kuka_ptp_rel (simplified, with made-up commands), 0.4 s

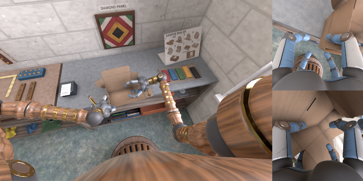R joints 69 8 -67 93 73 -89 -85, 589 -68 893, 10 91 -41, -1 41 91, 109, tips 0 -64 178, 65 0 179, 0 65 179, -65 0 180. L joints 48 74 -141 137 4 -82 -88, 472 148 900, 58 -4 -81, 75 -36 56, 81, tips 0 51 180, 50 0 179, 0 -50 179, -52 -1 179. Torso joints 466. Base. Camera 97 -15 1694, 49 -11 -86, -22 -97 0

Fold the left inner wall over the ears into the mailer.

R: PTP_REL {A1 -0.03, A2 0.05, A3 0.03, A4 -0.12, A5 0.08, A6 0.02, A7 -0.09}
R: GRIP(134.7)
R: SET_ring({ring_x -0.5, ring_y -1.0, ring_z -1.0})
L: PTP_REL {A1 2.88, A2 4.99, A3 -5.13, A4 -1.34, A5 -10.99, A6 15.22, A7 -1.27}
L: GRIP(82.1)
L: SET_ring({ring_x 1.7, ring_y 1.3, ring_z -1.5})
